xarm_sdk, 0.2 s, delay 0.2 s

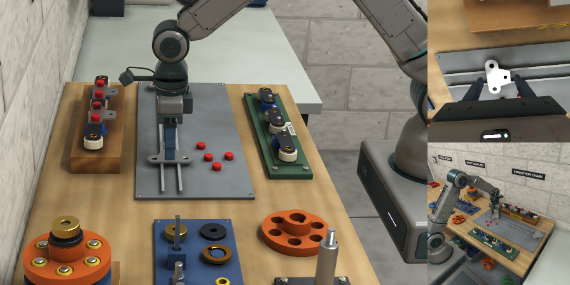R 597 -53 37, 0 -1 -100, 0 -100 1, 70. Base. Camera 643 1259 698, -9 -89 -44, -100 8 5
arm.set_servo_cartesian([596.8, -52.8, 37.5, 179.7, 0.3, 0.2])
arm.set_gripper_position(541)
base.move(0.0, 0.0, 0.0)

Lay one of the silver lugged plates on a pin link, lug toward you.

arm.set_servo_cartesian([595.6, -52.4, 27.3, 179.7, 0.2, 0.0])
base.move(0.1, 0.0, 0.0)
